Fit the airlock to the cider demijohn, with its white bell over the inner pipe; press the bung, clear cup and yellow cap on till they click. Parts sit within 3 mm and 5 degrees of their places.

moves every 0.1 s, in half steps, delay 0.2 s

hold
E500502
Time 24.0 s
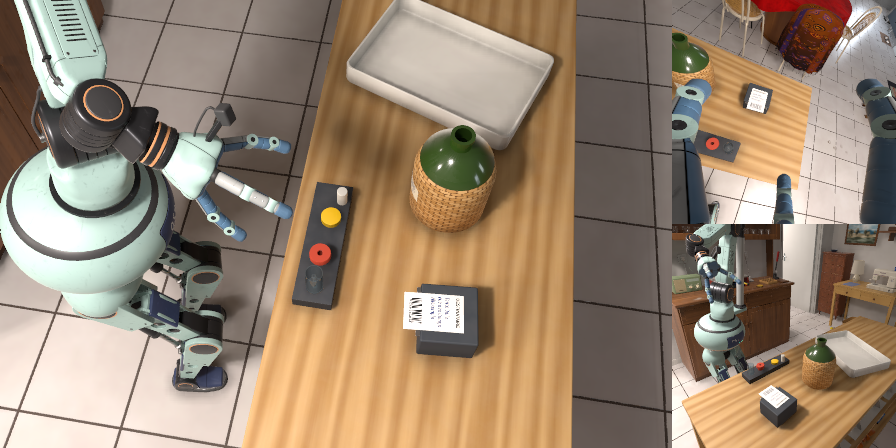C561 R480721384582555487477511403142t500418647i571541647m429541647e393664469

E499506
E498508
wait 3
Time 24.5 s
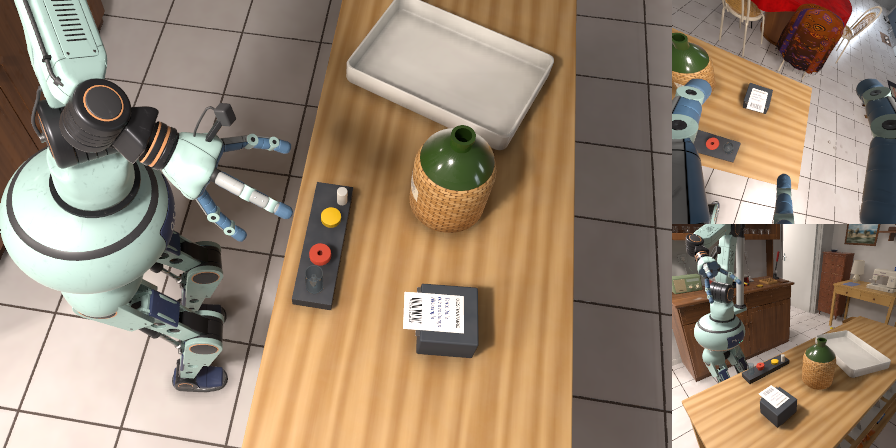C561 R480721384582555487477511403142t500418647i571541647m429541647e393664469

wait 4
B496500500
B485500500
B470500500
B458500500
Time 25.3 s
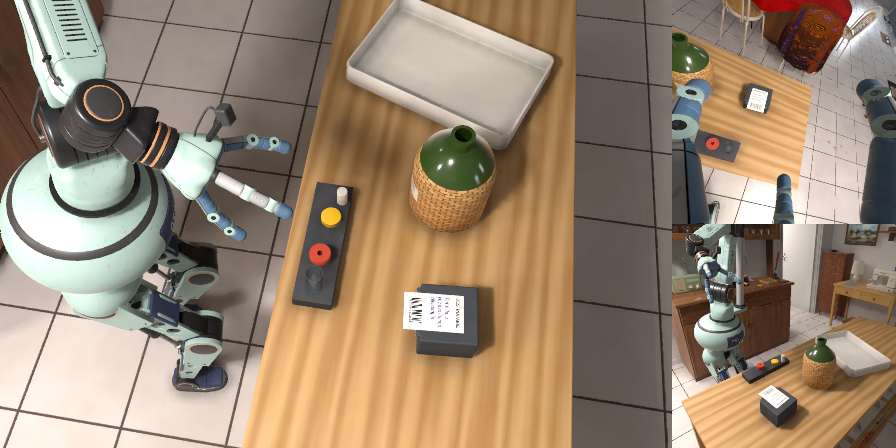C561 R480721384582555487477511403142t500418647i571541647m429541647e393664468

B455500500
B462500500
B476500500
hold
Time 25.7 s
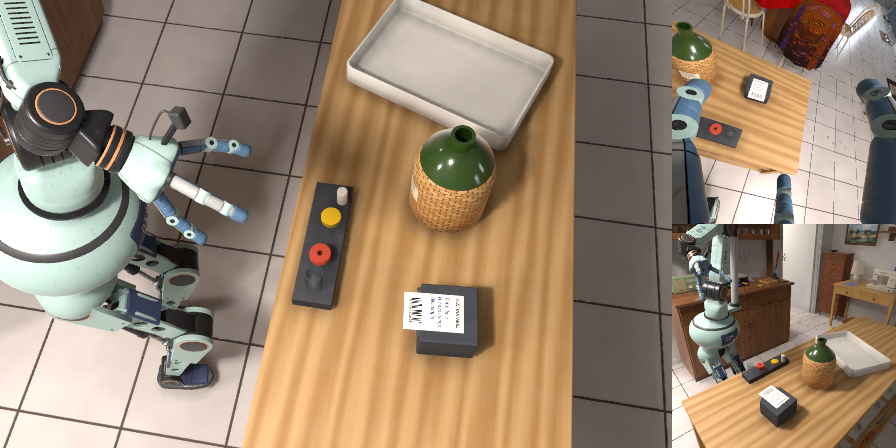C561 R463721382582555487477511403142t500418647i571541647m429541647e377664467

hold
hold
hold
hold
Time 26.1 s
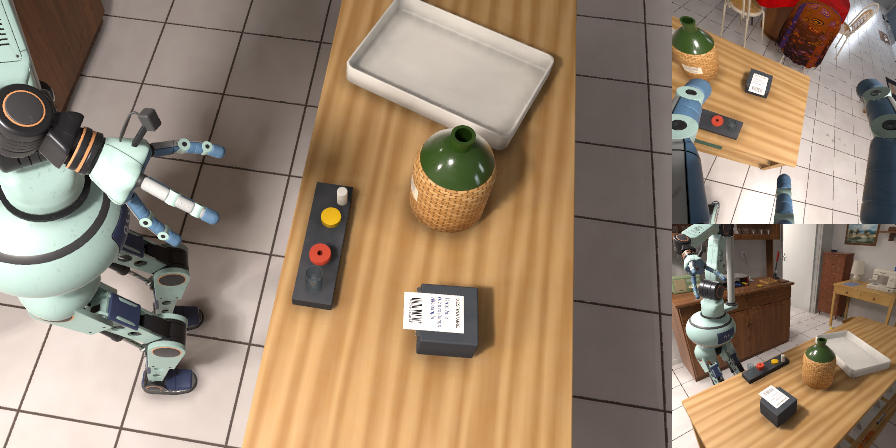C561 R458721382582555487477511403142t500418647i571541647m429541647e371664466

hold
hold
R516500510506502499500t500503500i497498500m503498500
R527500520514506496500t500512500i490494500m510494500
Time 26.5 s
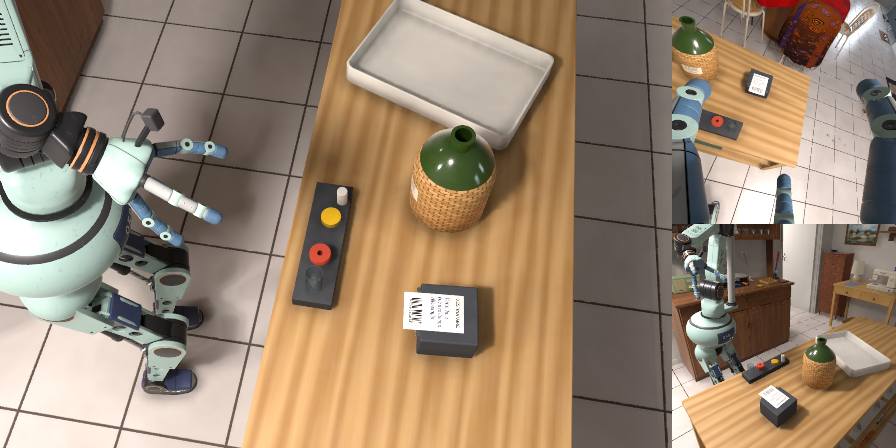C561 R457721382582555487477511403142t500418647i571541647m429541647e371664466

R541498530519510493500i490494500m510494500
R551496539525512492500t500510499i491495499m509495499
R556494548531514491500t500507499i491495499m509495499
R557494550533514491500t500506500i490495500m510495500
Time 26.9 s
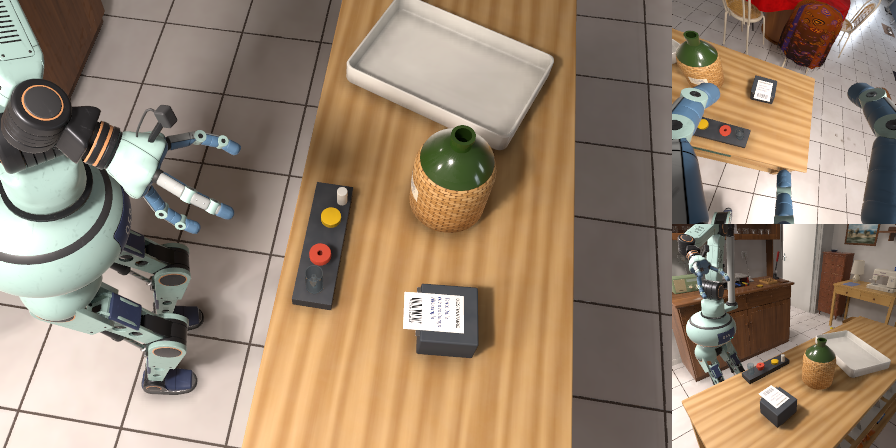C561 R463721385583554488473520406128t500428647i562536647m438536647e367664465

R553494552535514490500t500505500i489494500m511494500
R549496553535516490500t500506500i489494500m511494500
R544504550533516493500t500507500i490494500m510494500
R543514544534514497500t500508500i490494500m510494500
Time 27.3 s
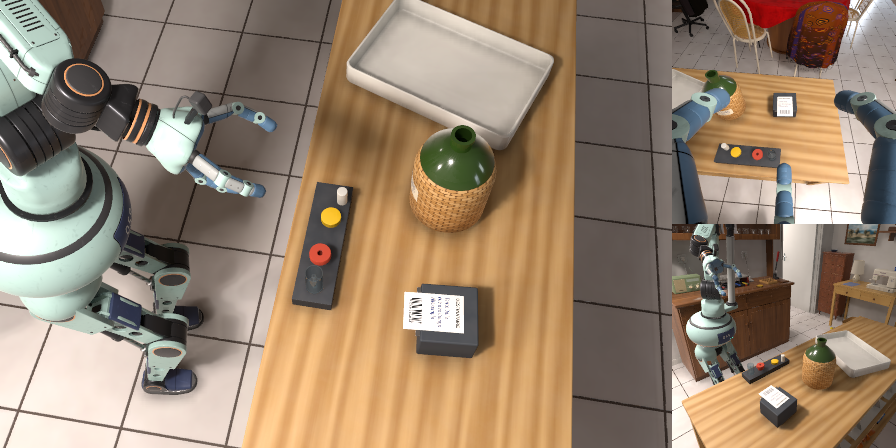C561 R475720396585552492465544417106t500436647i551530647m449530647e361663459

R541524540534514499500t500509500i496497500m504497500
R541536538535516503500t500509500i496497500m504497500
R538546536531516505500t500509500i496498500m504498500
R536554535532518507500i499500500m501500500
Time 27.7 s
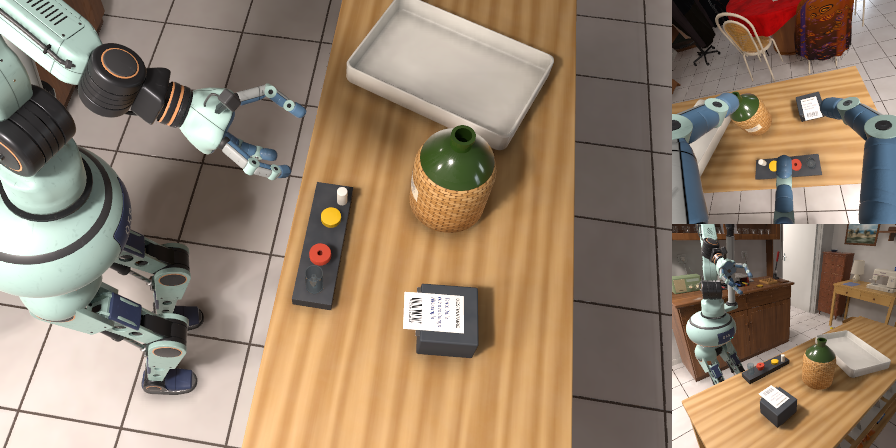C561 R485723406586551494457564436082t500445646i540523647m460523647e360661451

R534562535530518511500t500510499i486492497m514492497
R532568535529518514500t500504500i499499500m501499500
R529576540529520514500t500511498i486492497m514492497
R525578541527524514500t500500501i505503501m495503501
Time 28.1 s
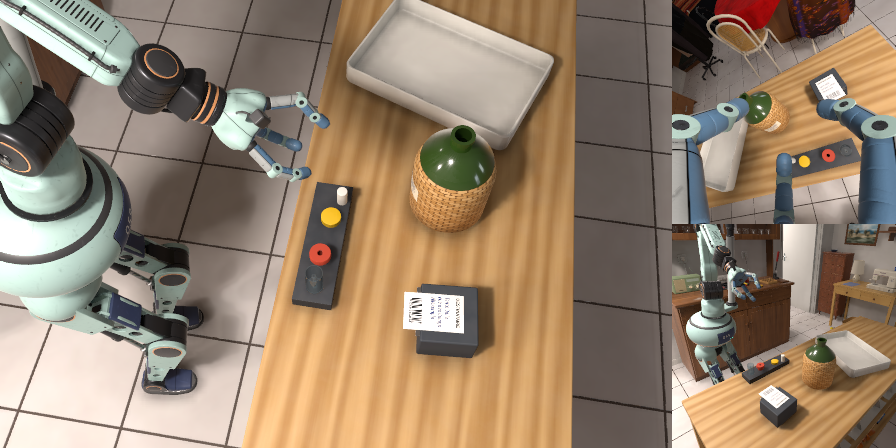C561 R493735414581558495445573460070t500455646i536521646m464521646e369660443

R521580541525526514500
R516578540524524512500
R511582541523526515500t500498500
R504582540518528513500
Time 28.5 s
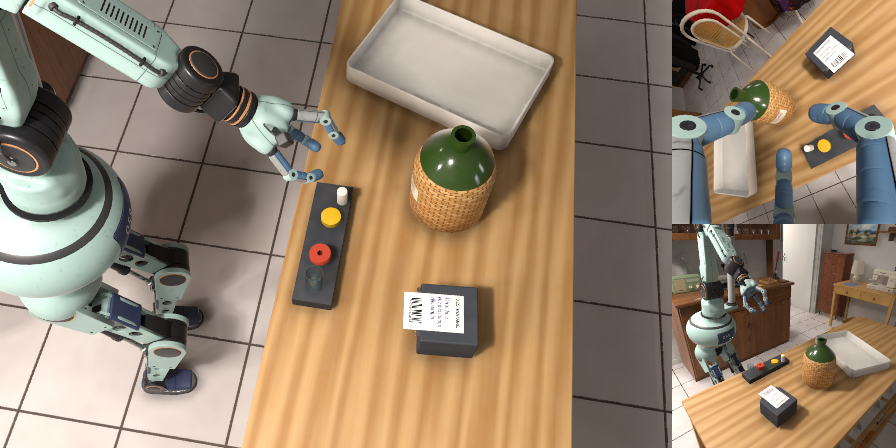C561 R498752423574567494433572486061t500460646i533519646m467519646e382660438

R500586540516532514500
R496586537514532512500
R491584532512532512500
R486580527510534511500
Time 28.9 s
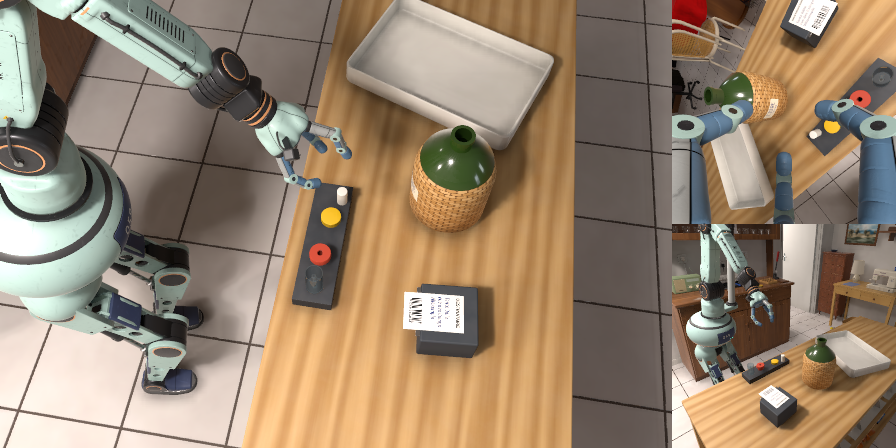C561 R500771431564576489425565512068t500458647i536521646m464521646e397662438

R481578521506536509500
R477578518503536508500
R473574510501536506500
R472570504498536502500
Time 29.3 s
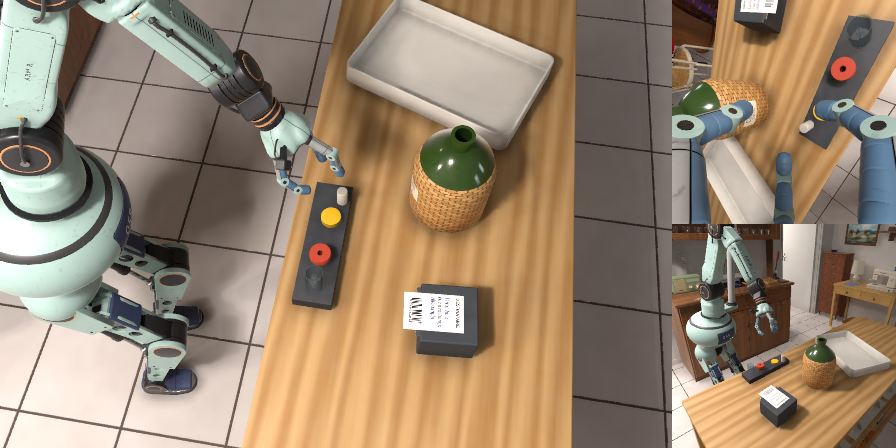C561 R496789437554582479427557536068t500458647i536521646m464521646e412668442

R471564497496538501500
R468560491496536499500
R471548486494532499500
R475538484494526499500
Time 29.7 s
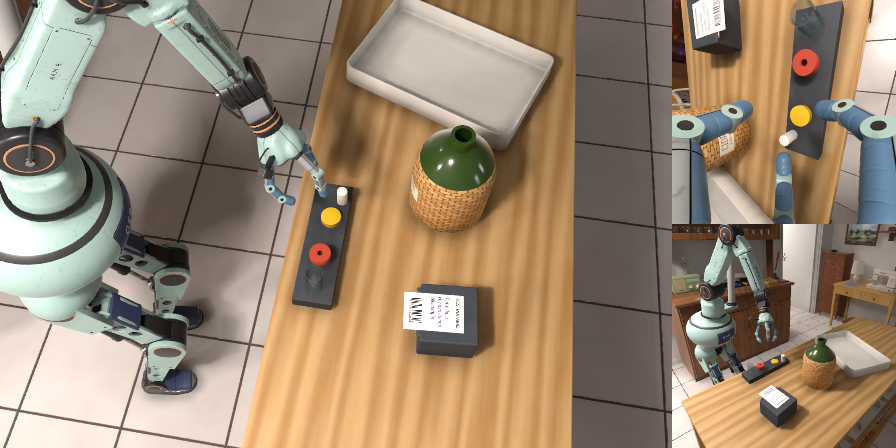C561 R490804438543582464439556555068t500458647i536521646m464521646e425675448

R481526485495520497500
R488516490496514499500
R495508495
hold
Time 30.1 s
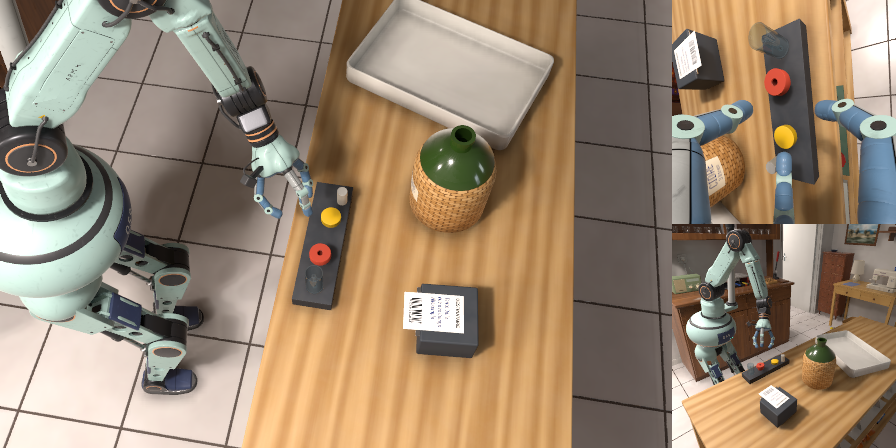C561 R484813434536580452452560564068t500458647i536521646m464521646e432682453

hold
hold
R512506484
R527516465500500498500
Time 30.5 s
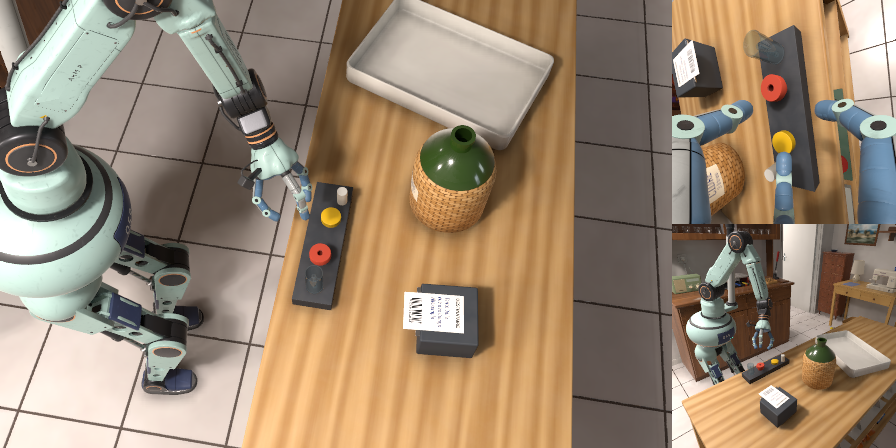C561 R483814433535580450454561565068t500458647i536521646m464521646e433683453

R540524449
R546528444
R537526452
R523520468
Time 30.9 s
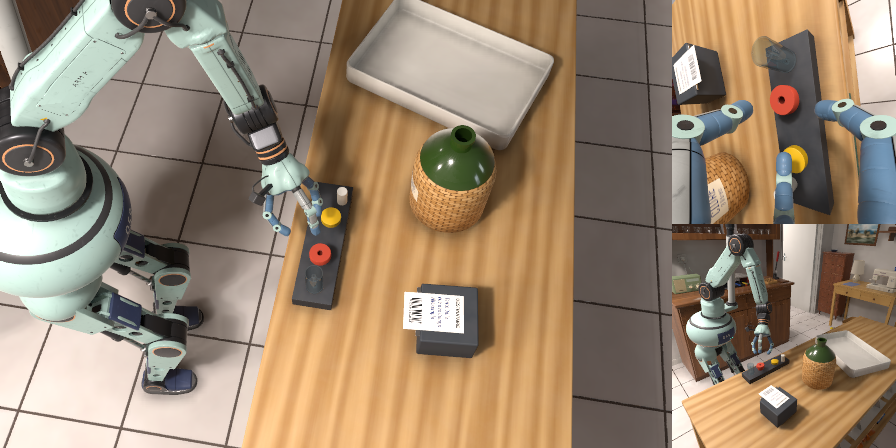C561 R490818425535579450454561565068t500458647i536521646m464521646e437686450

R510510486
hold
hold
R505508495
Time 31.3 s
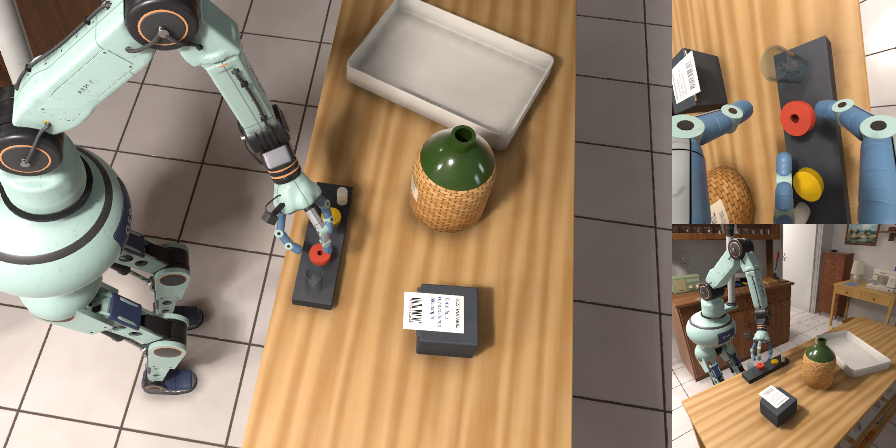C561 R494822419535579450454561565068t500458647i536521646m464521646e443690446

R509518491
R510522488
R510520486t500505500i496498500m504498500
R508518489t500504500
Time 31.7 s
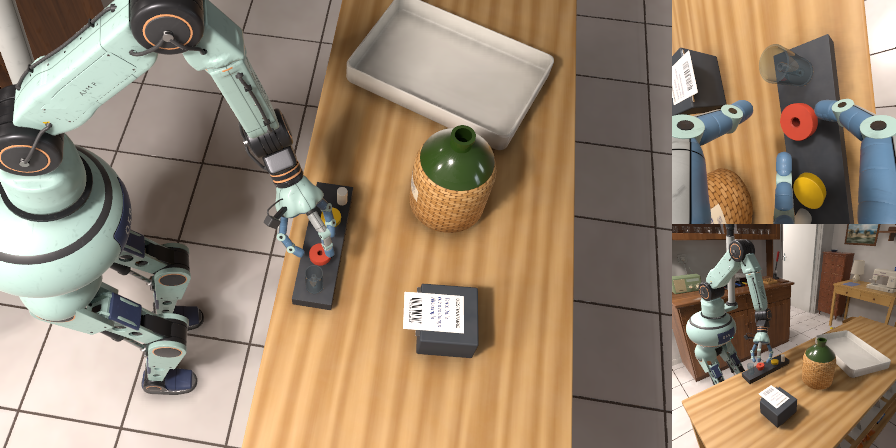C561 R495824418535579450454561565068t500458647i536521646m464521646e444692445

R507514491t500504500
R503508495t500503499i496498499m504498499
Rt500501500i500499500m500499500
hold
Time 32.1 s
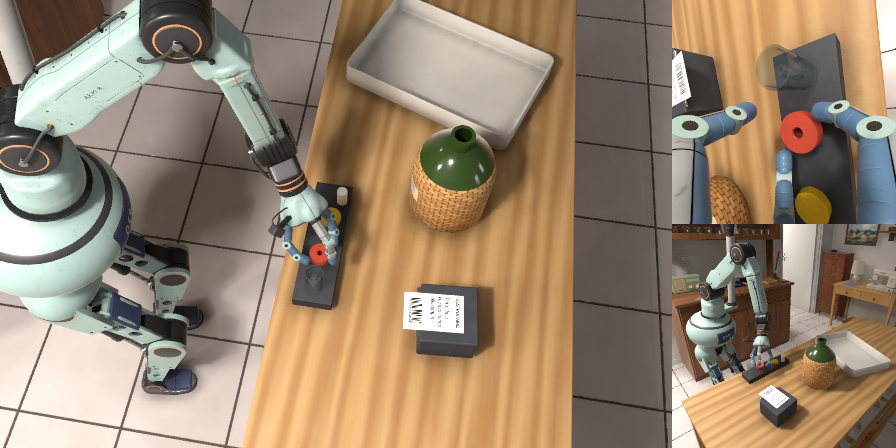C561 R497828415535579450454561565060t500462647i533519646m467519646e447695444

Rt500504501i497498501m503498501
hold
Rt500505500i496498500m504498500
Ri497499499
Rt500506498i493497498m506497498
